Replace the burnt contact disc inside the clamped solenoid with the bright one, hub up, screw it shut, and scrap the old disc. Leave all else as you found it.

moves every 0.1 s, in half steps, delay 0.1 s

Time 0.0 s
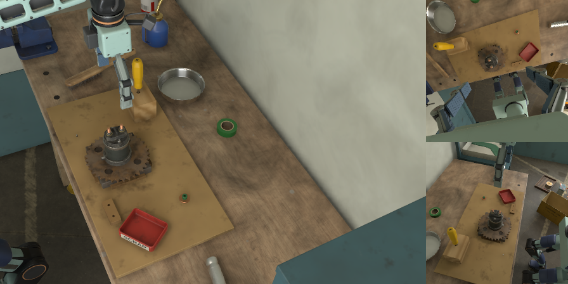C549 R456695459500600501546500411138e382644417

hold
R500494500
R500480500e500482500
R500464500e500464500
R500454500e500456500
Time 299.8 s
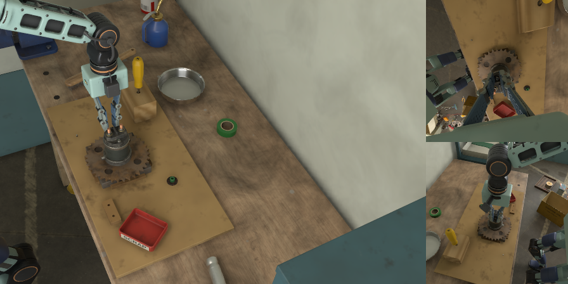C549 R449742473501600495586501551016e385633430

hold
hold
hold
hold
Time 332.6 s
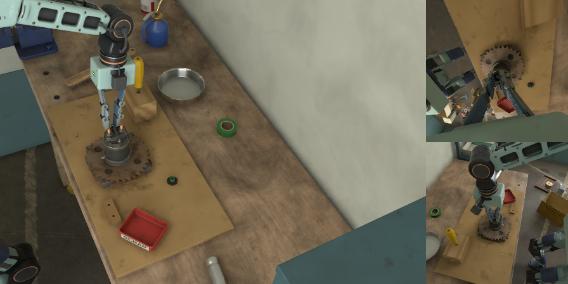C549 R450741474494598483587514547015e390637438

hold
hold
hold
hold
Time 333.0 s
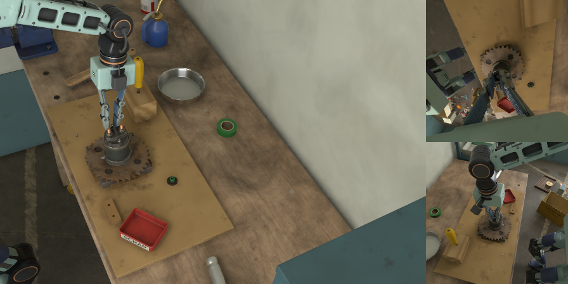C549 R450741474494598483587514547015e390637438

hold
hold
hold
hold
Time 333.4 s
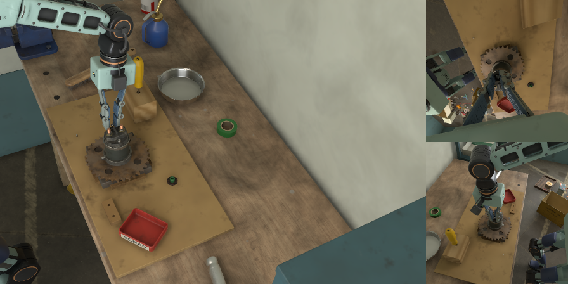C549 R450741474494598483587514547015e390637438

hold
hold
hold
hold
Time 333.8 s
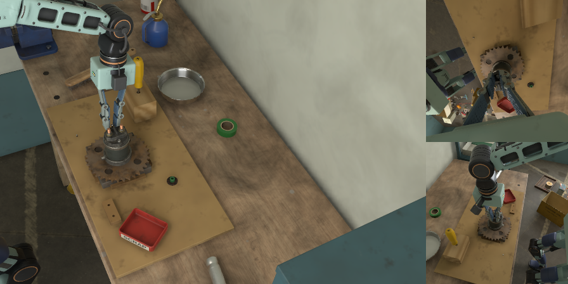C549 R450741474494598483587514547015e390637438

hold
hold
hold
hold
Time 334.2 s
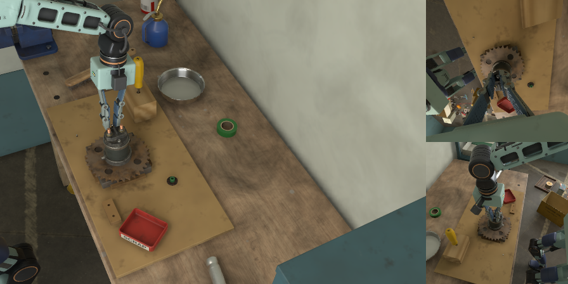C549 R450741474494598483587514547015e390637438

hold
R501502498500500500485
hold
hold
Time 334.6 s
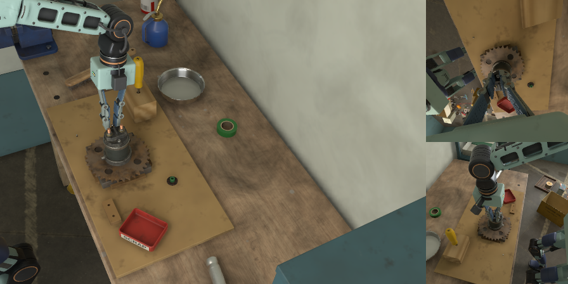C549 R450741474494598483587514547014e390637438

R501500498
hold
hold
hold
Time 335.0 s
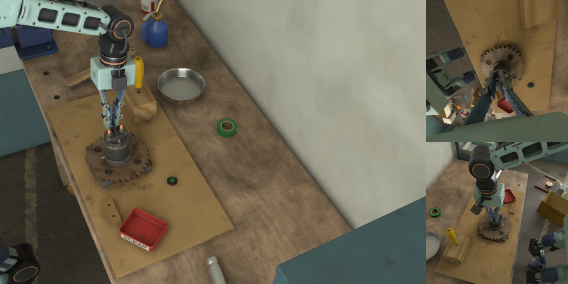C549 R450741474493598483587514547009e391637438

hold
hold
hold
hold
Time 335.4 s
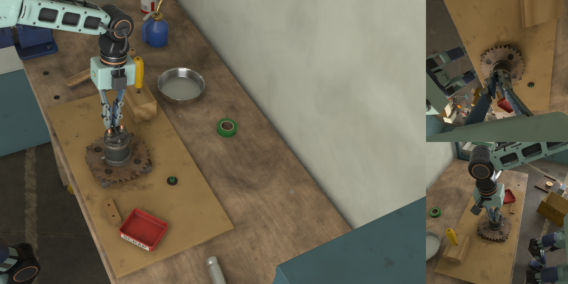C549 R450741474493598483587514546008e391638438

hold
R502500501497502503500
R503498503493506506500
R503498503493508508500
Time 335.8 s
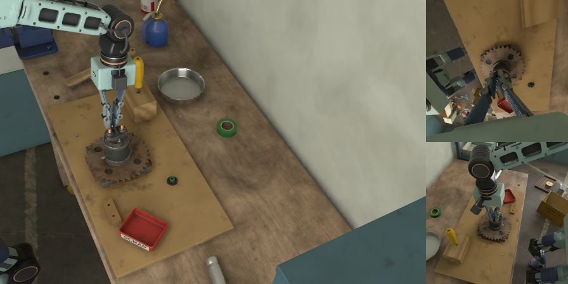C549 R450741474492598482588515546008e391638438

R503496503494510510500
R502498505494510510500
R502498505494508510500
R502496505492508510500
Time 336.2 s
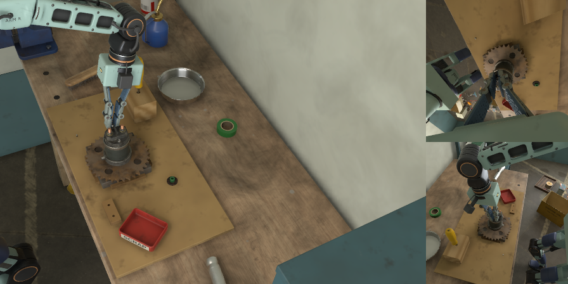C549 R450741474483596478589524538008e396642442

R500496506494510510500
R500496506
R500496504499502502500
R500494504
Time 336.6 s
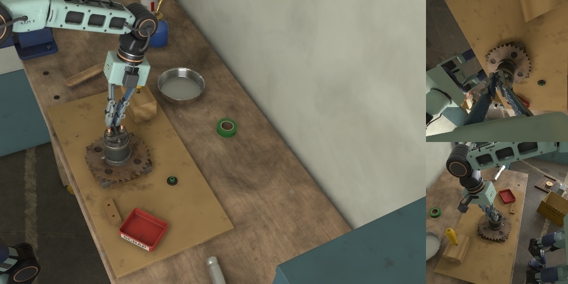C549 R451740475475594475589532531009e400646446

hold
R499496504
R499496504
R500496504
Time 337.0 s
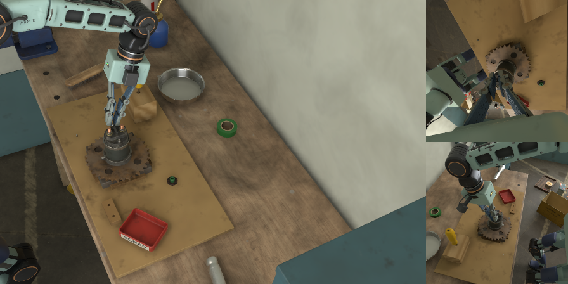C549 R450739476476594475589532531008e400646446

R500496504
R501494503499500502500
R500494504
R501494503
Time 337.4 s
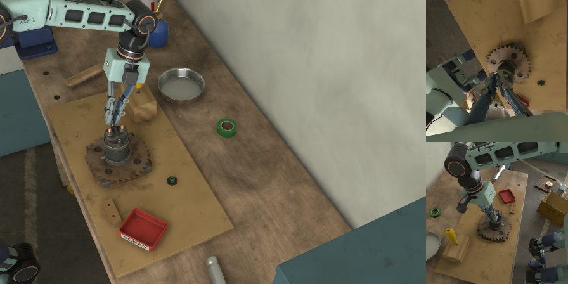C549 R450739476475594475589532531008e400646446

hold
hold
hold
hold
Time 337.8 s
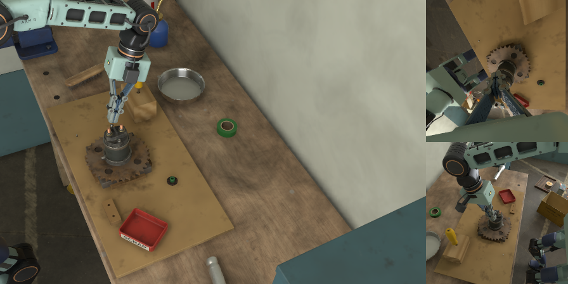C549 R451738477475593475589532531000e400646446

R500500500
hold
hold
hold
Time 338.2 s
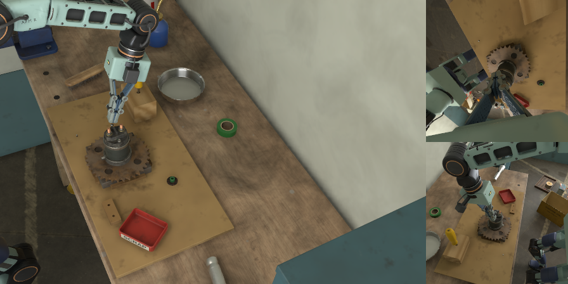C549 R451738477475593475589532531000e400646446

hold
hold
hold
hold
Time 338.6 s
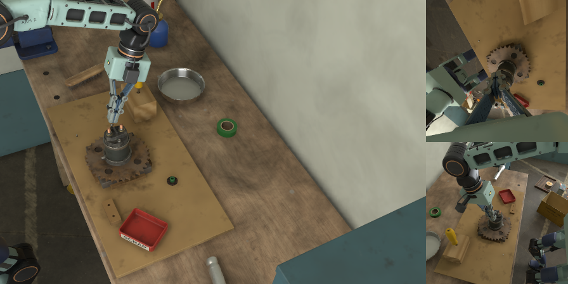C549 R451738477475593475589532531000e400646446

hold
hold
hold
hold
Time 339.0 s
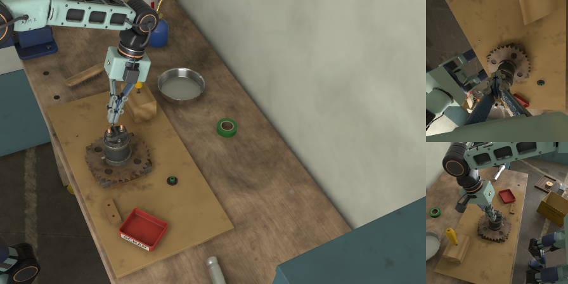C549 R451738477475593475589532531000e400646446

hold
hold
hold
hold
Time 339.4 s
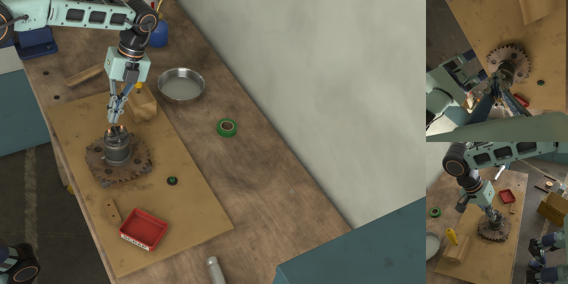C549 R451738477475593475589532531000e400646446

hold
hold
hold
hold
